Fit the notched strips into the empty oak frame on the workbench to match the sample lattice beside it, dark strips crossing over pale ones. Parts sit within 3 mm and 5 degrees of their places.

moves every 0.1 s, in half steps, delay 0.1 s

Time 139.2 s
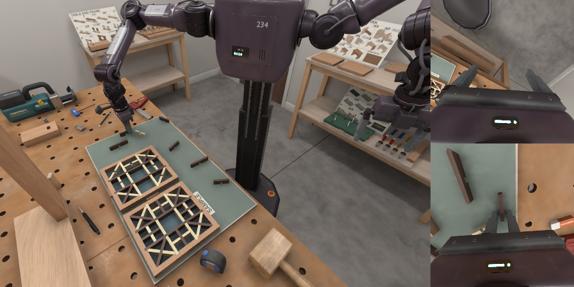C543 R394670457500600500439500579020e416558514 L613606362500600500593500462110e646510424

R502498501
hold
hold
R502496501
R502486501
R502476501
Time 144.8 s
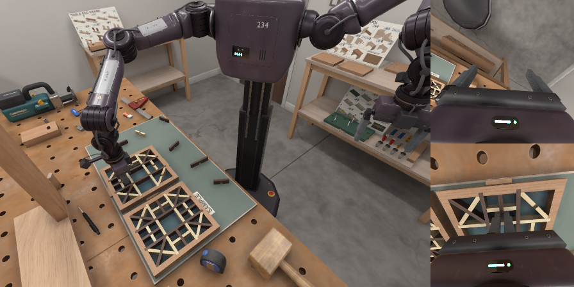C543 R413669380500600500438500579007e420566446 L613606362500600500593500462110e646510425

hold
R500502503500500500510
R500502503500500500507
hold
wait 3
R500490503
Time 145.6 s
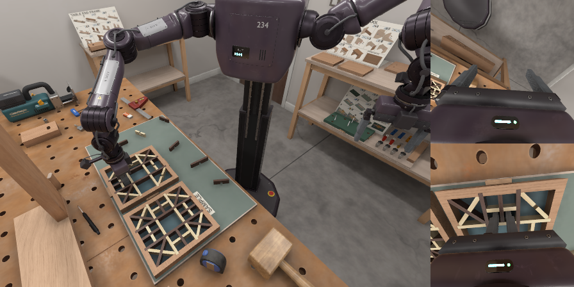C543 R413670380500600500438500579014e420566446 L613606361500600500593500462110e646510425

R500474503
R496466510
R491472529
R481480552500500500506
R472486571500498500500e475480563
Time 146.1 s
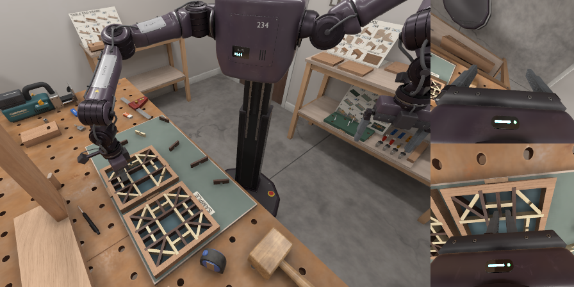C543 R413664383500600500438500578014e417563450 L613606361500600500593500462110e646510425

R466492587
R464496596
R463500603500498500500
R463500603
R464500599
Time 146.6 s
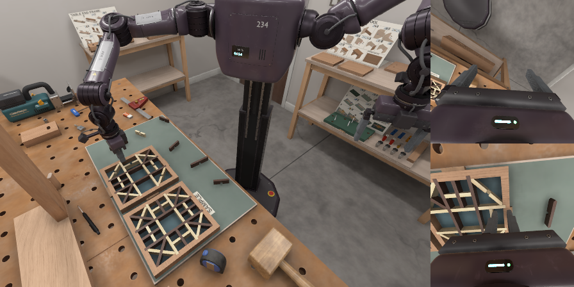C543 R403662406500600500437500578020e410560473 L613606362500600500593500462110e646510425

R465498595501498498500
R468502586
R474508570
R482512554500498500500
R488512535
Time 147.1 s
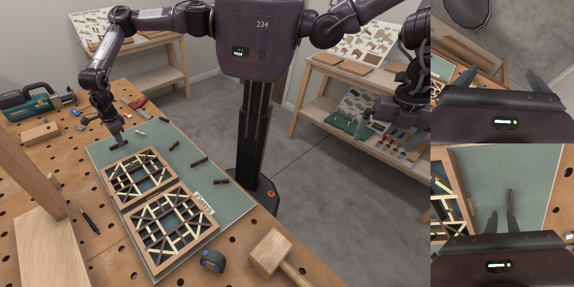C543 R394663430500600500436500577020e410559493 L613606362500600500593500462110e646510424

R494510519
R499504507
hold
hold
hold
